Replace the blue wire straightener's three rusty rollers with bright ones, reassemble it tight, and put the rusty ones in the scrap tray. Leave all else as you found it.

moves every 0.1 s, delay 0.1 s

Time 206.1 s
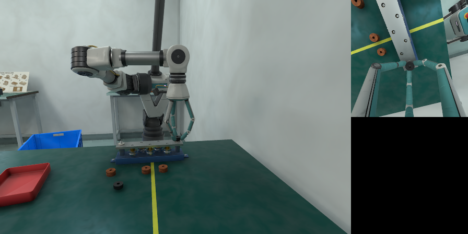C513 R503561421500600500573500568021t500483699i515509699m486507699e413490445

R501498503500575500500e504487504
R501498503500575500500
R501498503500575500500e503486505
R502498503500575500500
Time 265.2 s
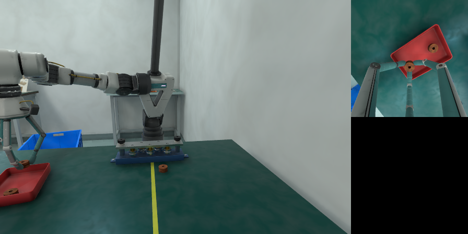C513 R384568383500600500431500428025t500481699i516509699m484510700e356502472

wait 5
R501502502
R501507502
R500516503
R500521502
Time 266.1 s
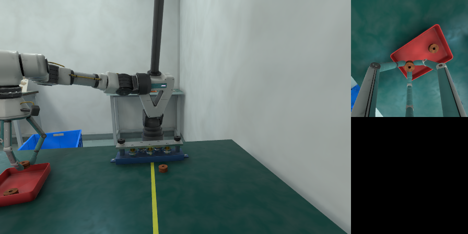C513 R385568383500600500431500428025t500481699i516509699m484510700e356502472

R500521502
R501516502t500507498i489495497m510493496
R501508502t500502499i496498499m503498499
Rt500499500i501500500m499500500
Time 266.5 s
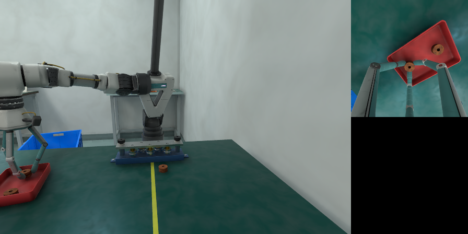C513 R385576383500600500431500428025t500481699i517509699m484510699e355504472

Rt500499500i501500500m499501500
Rt500498500i502501500m499501500
Rt500498500i502501500m498501500
Rt500498500
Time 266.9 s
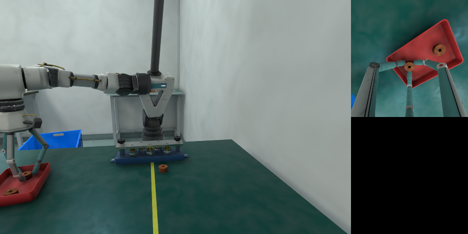C513 R385577383500600500431500428030t500479699i519510700m482511700e355505472

Ri501501500m498501500
Ri501501500
hold
Rt500499501
hold
Rt500499500
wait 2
R500489501
R500478501t500499500i501501500m498501500e503492499
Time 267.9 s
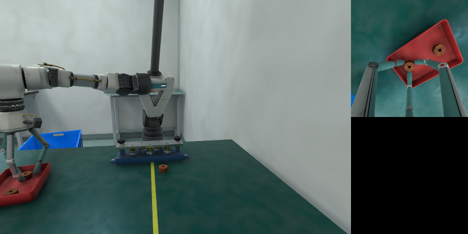C513 R385577383500600500431500428035t500476699i521512700m480512700e355505472

R501467502
R504464503
R517472504
R533484505
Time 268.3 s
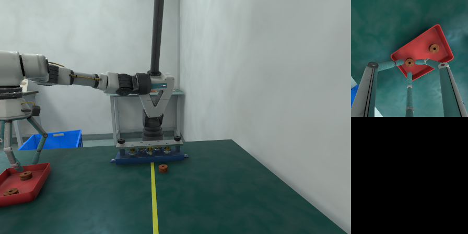C513 R385569383500600500431500428037t500475699i522512700m478513700e356502472

R553494507e515490486
R567498509e520488483
R575498511e525487481
R578498511e528488479
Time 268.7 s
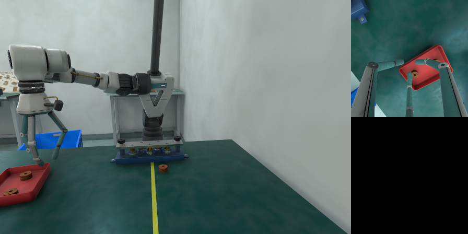C513 R400565385500600500431500428037t500475699i522513700m478513700e360498469

R579499512e531487478
R579499511e536487477
R579498511e540486477
R579498511
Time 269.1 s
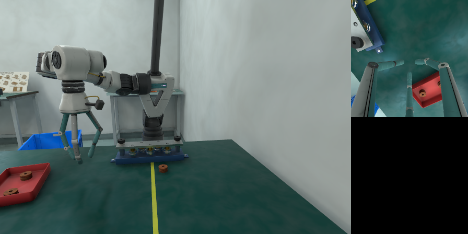C513 R430565389500600500431500428037t500475699i522513700m478513700e370493462

R579499511
R579499511
R579500511e554493479
R578501511e556492482
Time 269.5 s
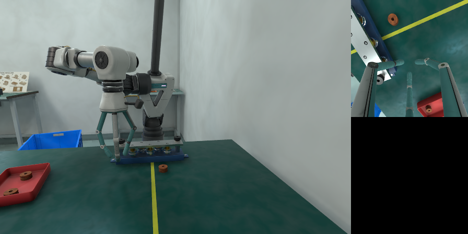C513 R458565392499600500431500428037t500475699i522513700m478513700e386489454

R576503511
R569506510
R555509508
R538509506
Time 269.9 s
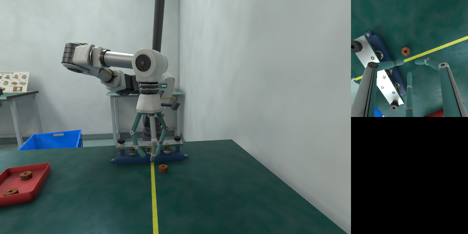C513 R483567395500600501431500428037t500475699i522513700m478513700e406487448

R520508504
hold
hold
hold
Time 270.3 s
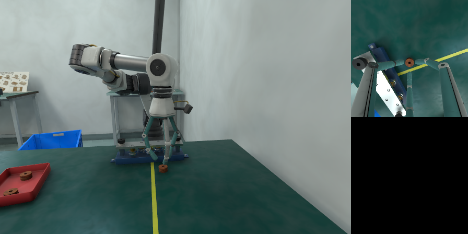C513 R490570396500600500430500428037t500475699i522513700m478513700e413488446

hold
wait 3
R500508502
R500517502e501507498
R500523501
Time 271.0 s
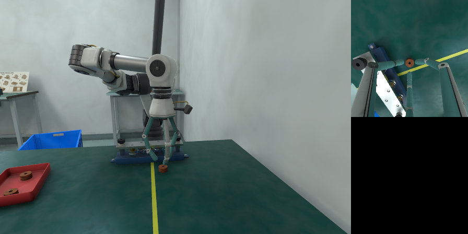C513 R491570396500600500431500428037t500475699i522513700m478513700e413488446

R500521501
R500514501
hold
hold
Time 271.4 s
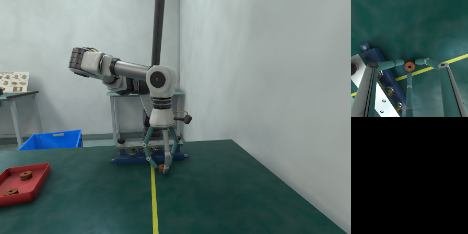C513 R490578396500600500431500428037t500475699i522513700m478513700e413491445

R501498502t500502500i497498500m503498500
Rt500504500i495497500m505497500
Rt500504500m505497500
Rt500504500i495497500m505497500
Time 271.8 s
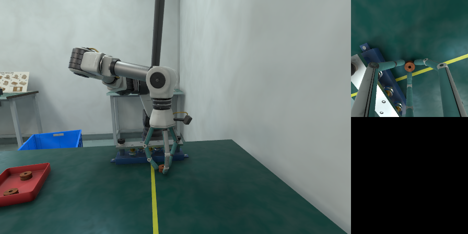C513 R490579396500600500431500428030t500478699i518510700m482511700e413491445

Rt500504500i499499499m505497499
Rt500504500i499500499m501499499
Rt500502499i495497498m505497498
Rt500505498i488494497m510494497
Rt500506498i487492496m512493496
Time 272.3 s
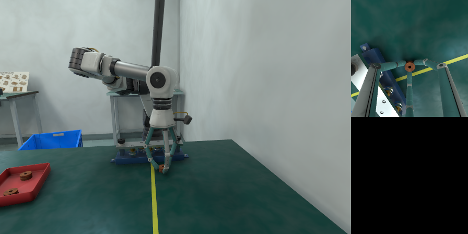C513 R490579396500600500431500428027t500481700i518510700m483510700e413491445

Rt500507498i489494497
Rt500508498m512495496
hold
Ri489493496m513494496
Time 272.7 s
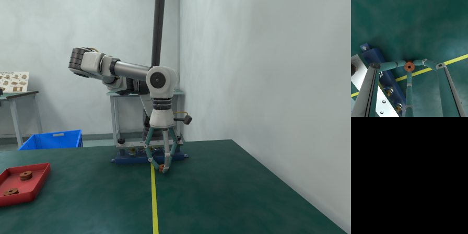C513 R490579396500600500431500428025t500481699i516509699m483509700e413491445

Ri488493496
hold
R500494501t500508498i487493496
R499486501499498500500t500509497
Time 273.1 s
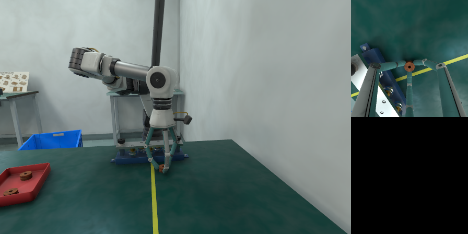C513 R490579396500600500431500428024t500481699i516509700m484509700e413491445

R491480499499496500500i486493495m513493495
R478478496500494500500m514493495
R460481492500492500500t500509497i485492495m515492495e472497506
R444483488500491500500t500510497i485491494e462500508
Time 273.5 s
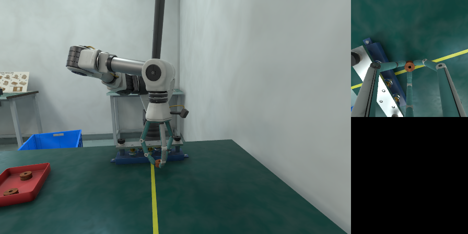C513 R486573395500600500434500425024t500482699i516509700m484509700e410490446

R433486486500491500500e454504511
R427489484500491501500e455506512
R426493484500491501500e455509514
R425495484500491501500e459512513
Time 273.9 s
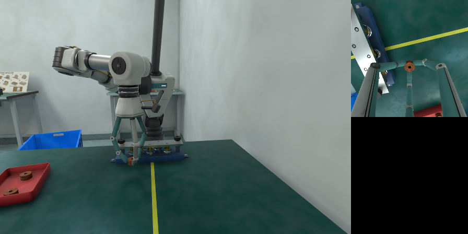C513 R463569389500600500443500418024t500482699i516509699m484509700e395490450

R425496484500491500500e462513513
R425496484500491500500e465512514
R426496485500490501500e469512514
R426497484500490501500e474512512
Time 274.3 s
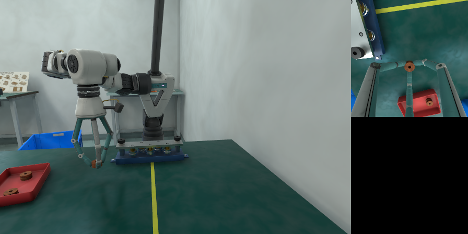C513 R437568384501600500452500412024t500482699i516509699m484509700e380493456

R426498484500491501500e477511512
R425498484500491501500e480512511
R427498485500491501500e485511508
R430498485500491501500e489510507
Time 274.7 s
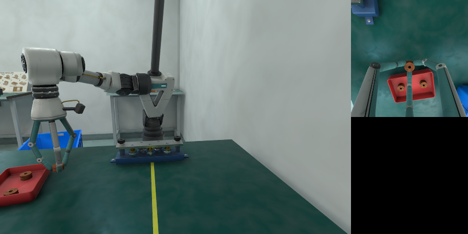C513 R411568378500600500463500407024t500482699i516509699m484509700e370497461

R440498488500491500500e494507503
R454498491499490500500e497506500
R470498495499492501500e500503499
hold
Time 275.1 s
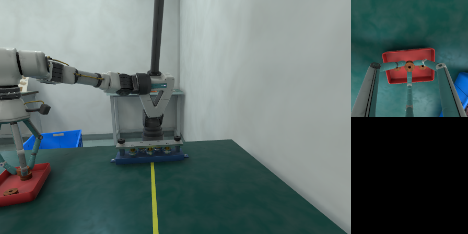C513 R391568373501600500473501404024t500482699i516509699m484509700e366499463

R495498500
R500498501
hold
hold
